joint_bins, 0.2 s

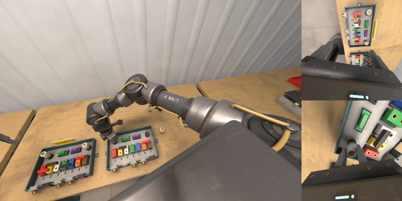R joints 78 -13 -116 67 -64 -3 -118, 473 53 66, 0 0 -100, -94 -35 0, 29. L joints 132 52 -128 124 -74 19 -147, 429 370 373, 0 0 -100, 84 -54 0, 110. Torso joints 912. Base. Head -28 49. Camera 118 -38 755, 58 -31 -75, -48 -88 0

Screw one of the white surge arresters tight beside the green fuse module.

120 131 145 123 115 116 197 0 128 128 128 128 128 128 128 255 128 128 128 128 128 128
